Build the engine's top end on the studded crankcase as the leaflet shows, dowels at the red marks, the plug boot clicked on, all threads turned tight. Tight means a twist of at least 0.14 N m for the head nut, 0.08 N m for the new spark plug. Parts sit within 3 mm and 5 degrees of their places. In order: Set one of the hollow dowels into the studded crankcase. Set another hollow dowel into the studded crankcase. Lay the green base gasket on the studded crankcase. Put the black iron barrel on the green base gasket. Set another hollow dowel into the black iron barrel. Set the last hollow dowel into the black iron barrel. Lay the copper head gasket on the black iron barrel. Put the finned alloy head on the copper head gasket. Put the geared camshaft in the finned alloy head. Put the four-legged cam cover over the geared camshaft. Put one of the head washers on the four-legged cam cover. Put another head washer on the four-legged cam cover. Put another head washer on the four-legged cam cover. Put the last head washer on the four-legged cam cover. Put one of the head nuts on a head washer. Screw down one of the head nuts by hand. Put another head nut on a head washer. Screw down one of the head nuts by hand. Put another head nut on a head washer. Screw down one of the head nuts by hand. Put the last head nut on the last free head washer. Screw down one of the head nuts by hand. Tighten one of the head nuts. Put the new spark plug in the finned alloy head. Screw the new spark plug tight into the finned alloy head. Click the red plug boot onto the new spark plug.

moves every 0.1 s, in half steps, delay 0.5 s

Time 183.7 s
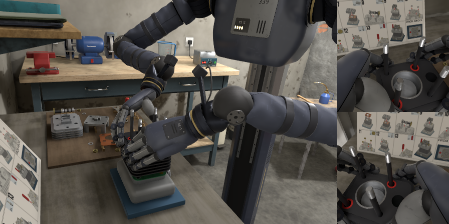C522 R490574397526578443409501459094t515490624i521599625m504599625r488599622l472593607e463534506 L496573384474579556591501541095t517509624i522398625m504400626r487402621l472404606e610545370

R508506500 L505510504
R508506502
R505506504
L501510504
R503512503 L501516504
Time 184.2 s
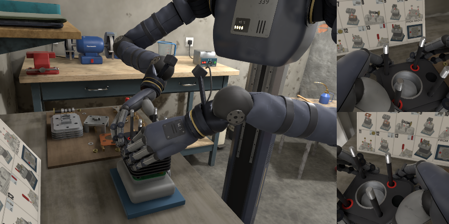C522 R490573397526578443409501459094t515490624i521599625m503599625r488599622l472593607e463535506 L496573383475579556591500541095t518509624i522398625m504400626r487402621l472404606e610545370

R503516503 L501520504
R503518503 L501522504
hold
hold
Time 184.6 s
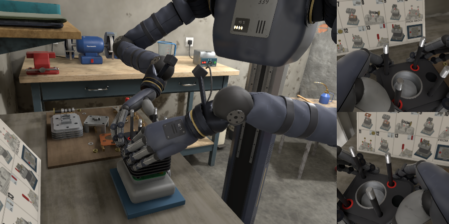C522 R490573397526578443409501459094t515490624i521599625m503599625r488599622l472593607e463535506 L496573383475579556591500541095t518509624i522398625m504400626r487402621l472404606e611545370

R504510501 L501514504
R504502501 L501506504t497456502
R504494501e498496493 L501498504
R506488502e495494494 L503492503
R503482503e497492497 L503486503
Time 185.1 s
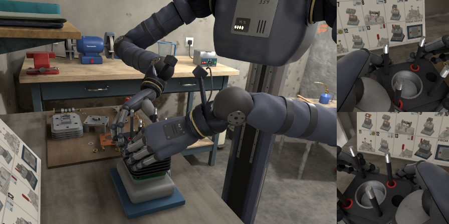C522 R490574397526578443409501459094t516490624i521599625m504599625r488599622l472593607e463535506 L496573383474579556591501541095t518509624i522398625m504400626r487402621l472404606e610545370

R503480503e497492497 L501482503
R503484503e498494499 L501486503
Re498496499
Lt501456502
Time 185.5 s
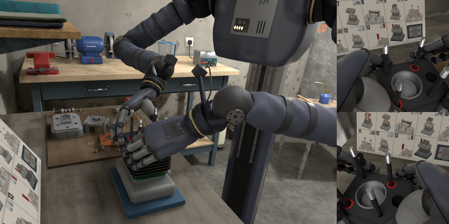C522 R490573397526578444409501459094t514490623i521599625m503599625r487599622l472593607e463535506 L496573384475579556591500541095t517509624i522398625m504400626r487402621l472404606e610545370

Rt500537503r500492501
hold
R501500503 L499502502
R499506502 L497508501
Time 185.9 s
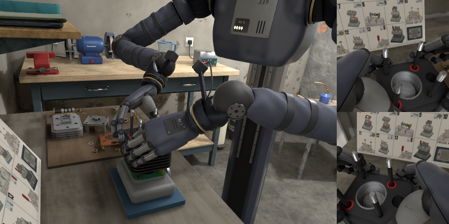C522 R490571397526579444409501460094t514490623i521598625m503599625r487599622l472593607e462534505 L496571384475579556591500541095t515509624i521398625m503399626r486402622l472404606e610545370

R501510503 L499512502t502456502
R501510503 L499512502
R501510503 L499512502
R501510503 L499510502
R501508503 L499510502
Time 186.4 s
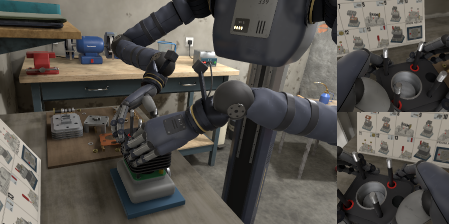C522 R490571397526579444409501460094t514490623i520598625m503599625r487599622l472593607e462534505 L496571384475579556591500541095t515509624i521398625m503400626r486402622l472404606e610545370

R501506503 L499508502t503456502
L499506502
hold
hold
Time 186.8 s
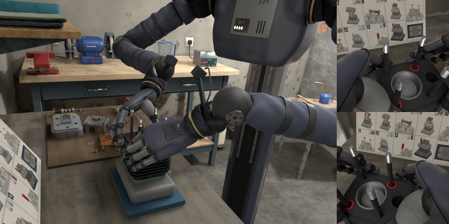C522 R490574397526579444409501459094t514490623i520598625m503599625r487599622l472593607e463535506 L496574384475579556591500541095t516509624i521398625m503400626r486402622l472404606e610546371

R501500503t501537504m501486501
R501504503500500500500t500518504i500487502m501493501r501496501 L499502504t501478504i499511503m500507500r501503500
Rt500501500i500500501m500500499r500500501 Lt499500500i500499500m500500501r500499500
Rt499500500i500502500m500502500r500502500l500502500 Lt500501500i500498500m500498500r500498500l500498500
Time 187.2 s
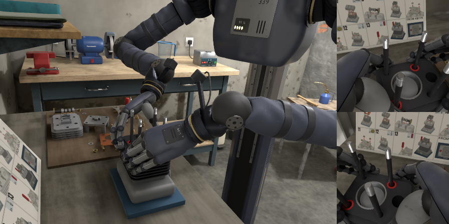C522 R490576397526578444409501459094t514490623i520598625m503599625r487599622l472593607e463535506 L496576384474579556591500541095t516509624i522398625m504400626r487402622l472404606e610546371

R502504501t500499500i500502500m500503500r500503500l500503499 Lt501501500m500497500r500497500l500497499
Rt500498499i500502500m500503500r500503500l500504498 Lt501500500m500497500r500497500
Ri500503500m500504500r500505500l500506497 Lt501500500m500498500
Rt501500500i500503499l500508496 Ll500499500
Ri500503499
Rt500501501m501501500r501501500l499506497
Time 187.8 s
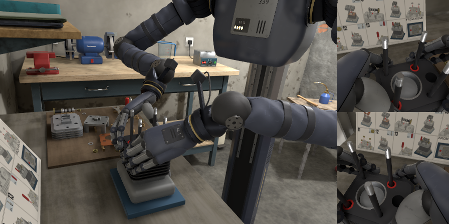C522 R490576397525578443409501460096t514488623i520601625m503601625r487601622l472594607e464536506 L496576384474579556591500541096t515512623i521396625m503398626r486401621l472403606e610546371

Rt500501501i501502499
hold
Rt500502501
Ri500501500
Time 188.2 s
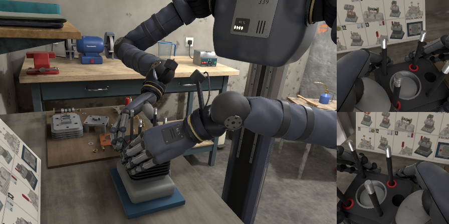C522 R490576397526578443409501459096t515486622i521606624m503606625r487606622l473601604e464536506 L496576384475579556591500541096t517513623i522396625m503396626r486398622l472400605e610546371

Rt500502501
hold
Rt500502501i499500500
Ri499499500
Rt500503501
hold
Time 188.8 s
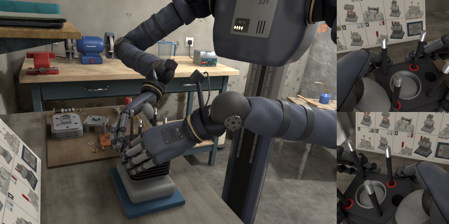C522 R490576397526578444409501459096t515486622i522606624m504606625r488607622l472604602e464536506 L496576384475579556591500541096t517513623i522396625m503396626r486398622l472402606e610546371

hold
hold
hold
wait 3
Li500501500
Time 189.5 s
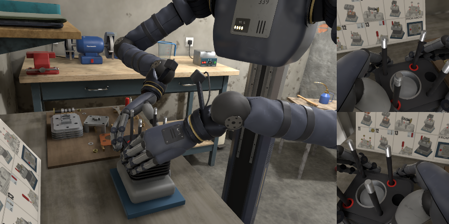C522 R490576397526579444409501459096t515488623i521606624m504606625r488607622l472604602e464536506 L496576384475579556591500541096t517513623i522396624m503396626r486398622l472402606e610546371

hold
Li500502500
Li500503501
Li500505501
Li500507502
Li500508502
Li500509502
L502502501i499510502
Li499511502
Lt499499500
hold
Rt501503501
Rt501504501 Lt499498501
hold
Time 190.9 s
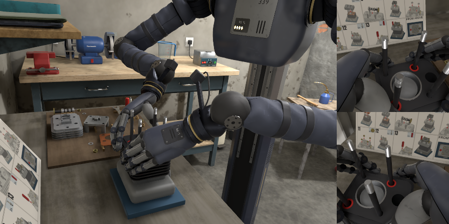C522 R490576397526579444409501459096t515487623i521606624m504606625r488607622l472604602e464536506 L496576384475579556591500541096t517513623i522400625m503396626r486398622l472402606e610546371

hold
Rt500503501
Lt499496501
hold
Rt500503501
hold
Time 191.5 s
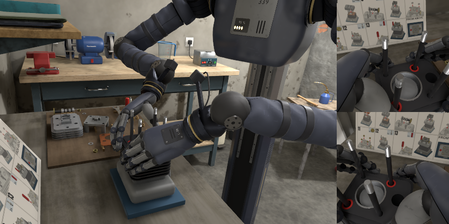C522 R490576397526579444409501459096t516488623i521606624m504606625r488607622l472604602e464536506 L495576384475579556591500541096t516514622i521401626m503396626r486398622l472402606e610546371

Lt500496501i500509502
Lt500495501
Lt500493501
hold
Lt499495501
Li500512503
Lt499498500i500512502
Li499511502
Rt500504501 Li499511502
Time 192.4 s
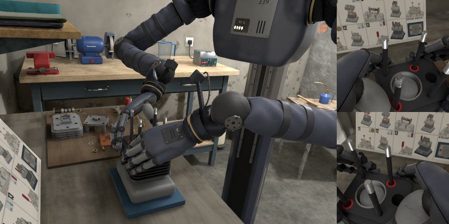C522 R490576397526579444409501459096t515488623i521606624m504606625r488607622l472604602e464536506 L496576384475579556591500541096t517512623i522401626m503396626r486398622l472402606e610546371

hold
Li499511502
Li499511502
hold
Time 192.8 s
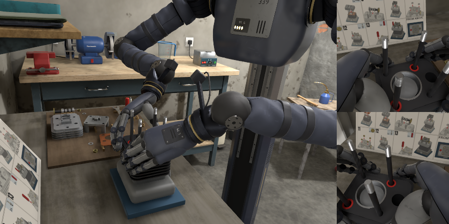C522 R490576397526579444409501459096t515488623i521606624m504606625r488607622l472604602e464536506 L496576384474579556591500541096t517510623i522399626m503396626r486398622l472402606e610546371

hold
Rt500504501
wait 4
Rt500504500 Li500511502
Rt500503500
hold
hold
Li499511502
hold
hold
Lt498498500
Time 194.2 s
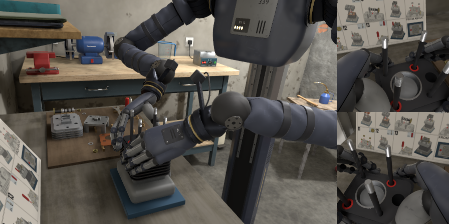C522 R490576397525579444409501460096t515490623i521606624m504606625r488607622l472604602e464536506 L496576384474579556591500541096t517510623i522400626m503396626r486398622l472402606e610546371

hold
Rt500503501
hold
hold
Rt500502500
hold
hold
Rt500503501 Lt499498501
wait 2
Rt500503501 Li499510502
hold
R499496504t500502500 L504496499t500497500i500511502
R495486509 L507484490i500511502e506486487
R492476518 L511470478
R490466526t500503501 L516454467497504501500t500497501
R488464532 L523448459491508503500t500499501i499507501
R484468539t500498501e482462538 L523444453483514507500t500502501i500490499m500499500r501495500l500496498
R477472547t500496500 L526444445476522511500t499504500i500485498l500493496
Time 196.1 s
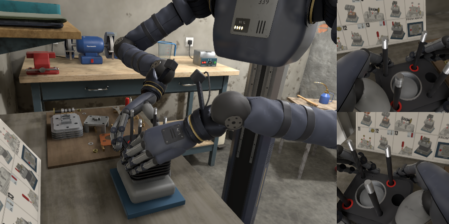C522 R490576397526579444409501459096t515491623i521606624m504606625r488607622l472604602e464536506 L496576384475579556591500541096t516511623i521400626m503396626r486398622l472402606e610546371

R476474551t500496499 L530440438470528516500i500487497m501498499l500493496
R481478548 L537438436469530520500i500493498l500496498
R484482537 L539438435471532525500
R490490524 L541440435472536529500
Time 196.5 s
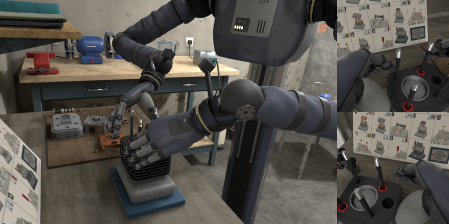C522 R488569402525578443409500460096t516493623i521606624m504606625r488607622l472604602e461531512 L499567377476581554592502538090t516508623i521411628m503396626r486398622l472402606e613541366

R497496510 L541444435475538532500l500501500
L541446435479538533500
L541448437480538536500
L542450440482540536500l500501501
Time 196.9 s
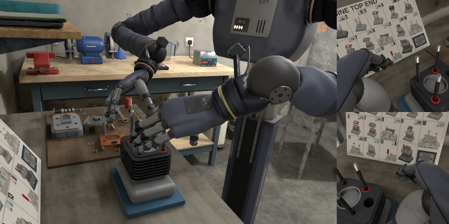C522 R483564413525579444409501460096t516489623i521606624m504606625r488607622l472604602e458522523 L505555364475588541597519518096t515512623i521397625m504394625r487393621l472395602e618533360

L539452441487540534500
L533458449492536531500
L524470463497528524500l500499500
L513484479498518514500
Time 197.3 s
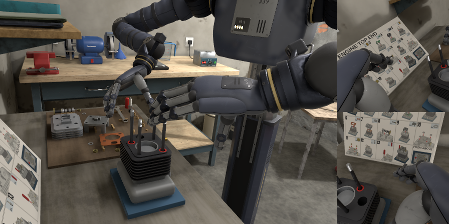C522 R482562416526578444409501459096t515488623i521606624m504606625r488607622l472604602e458519526 L514542349464587533590542486096t515512623i521394624m504393625r487393621l472396602e622530358

L505494491498508506500
hold
hold
hold
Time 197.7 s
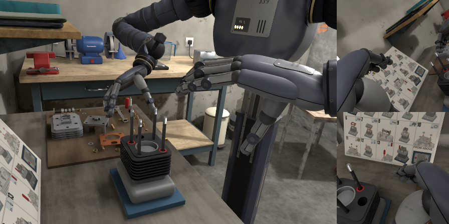C522 R482562416526579444409501459096t515488623i521606624m504606625r488607622l472604602e458519526 L522531337451579537568561459096t515512623i521394624m504393625r487393621l472397603e617527356

hold
R496502499 L498502499
L499502497
hold
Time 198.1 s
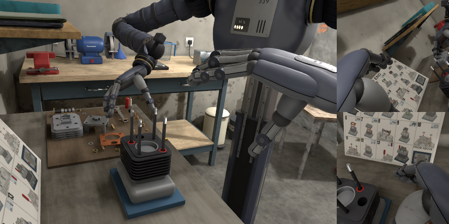C522 R482563416526579444409501459096t515488623i521606624m504606625r488607622l472604602e458519526 L524529334449576540560565453096t515512623i521394624m504393625r487393621l472397603e613525355

hold
hold
hold
hold
hold
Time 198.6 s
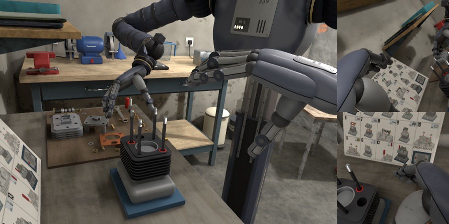C522 R481563416526579444409501459096t515488623i521606624m504606625r488607622l472604602e458519526 L524529334449576540560565453096t515512623i521394624m504393625r487393621l472397603e613525355

hold
Rm500497500
Ri498500500m500480497r500488501l500497502
Ri496500500m500453483r500459494l502473507
Ri495500500m501445459r501438468l506444494
Rm502461455r502449450l507440465
Rm502485468r502476456l504464454
Rm501497487r500496478l501492467
Rr501500494l500500488
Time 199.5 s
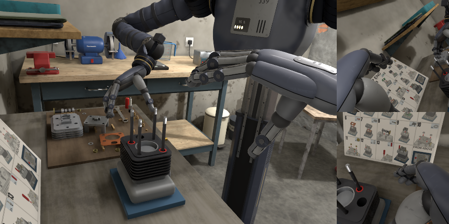C522 R481563416526579444409501459096t515488623i520606624m504600625r488604622l472604603e458519526 L524529334449576540560565453096t515512623i521394624m504393625r487393621l472397603e613525355

Rm500500499r500500498l500501496
Rr501500498l500501497
Rr500500498l500501497
Rr500501497
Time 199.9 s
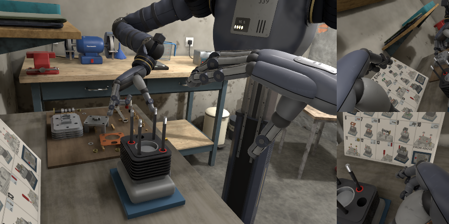C522 R481563416526579444409501460072t515488623i515606624m506544576r490539573l478537568e458519526 L524529334449576540560565453096t515512623i521394624m504393625r487393621l472397603e613525355

hold
Rl501500500
hold
hold
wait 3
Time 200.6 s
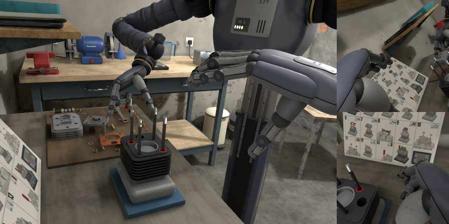C522 R481563416526579444409501459072t515488623i515606624m506544575r490540566l479539560e458519526 L524529334449576540560565453096t515512623i521394624m504393625r487393621l472397603e613525355

R495500509504490501500t500501501i500498501
R490500520507480504500t500504501i500496501
R485500529510472507500t500508502m500500499
R484500533512466508500t500516503i500490503m500500497r500500498l500500498
R484500533510464507500t500505501i500494501m500500499r500500499l500499500
R484500533510464507500t500502499i500495500m500500501r500499500
R485500535512466510500t500503500i500494501m500500501r500500501l500500501 L500500500
R487498536509466511500t499499499i499506498m500500501
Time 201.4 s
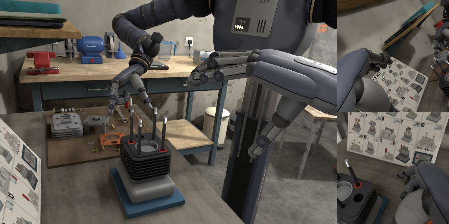C522 R480563419529581449413500451067t515491624i515603625m506544575r490540566l479539560e458516529 L524529333449576540560565453096t515512623i521394624m504393625r487393621l472397603e613525355

R488500538509466511500t499501500i499506498
R487502540509466511500t500502499i500503497
R489500543507466511500t500504500i500498498
R490500545507466513500t500504500i500496498
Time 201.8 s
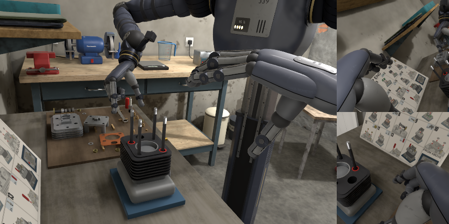C522 R476563426535587465429500429054t516499625i515592627m506544574r490540566l479538559e457505537 L524529334449576540560565453096t515512623i521394624m504393625r487393621l472397603e613525355

R491500548507466513500t500503500i500502500
R493502550505466512500t500514500i500492501m500500498r500500498l500500499
R493502550504466514500t500502500i500496500m500500501r500499500l501500500
R494504553504466514500t500503500i500493499m500500501r500500501
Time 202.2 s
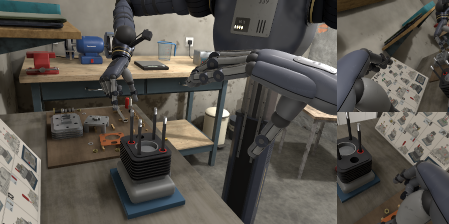C522 R474564434535591478446500416053t515501625i515593627m506544574r490540566l479539560e459497542 L524529334449576540560565453096t515512623i521394624m504393625r487393621l472397603e613525355

R495506555502466513500t500502500i500502500m500500501r500500501
R495508557500468513500t501515499i501491500m500500497r500501498l500500498
R497510558500468513500t500503500i500496500m500500499r500500499l499500500
R499514558501468511500t500503500i500493500m500500501r500500501l500500501
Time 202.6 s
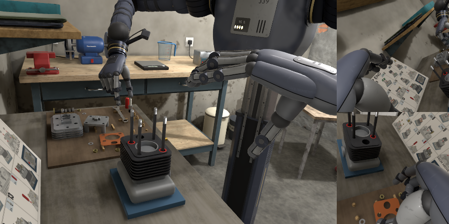C522 R472564447529595492472500404040t515511625i515587626m506544573r490540565l478539559e462491548 L524529334449576540560565453096t515512623i521394624m504393625r487393621l472397603e613525355

R500518561500470513500t499500500i499495500r500500501l500500501
R501522563498470512500t500506499i500492499m500500499e525484527
R506532567498468512500t500501500i500496500m499500500
R511542571498468512500t500504500i500494500m500500501
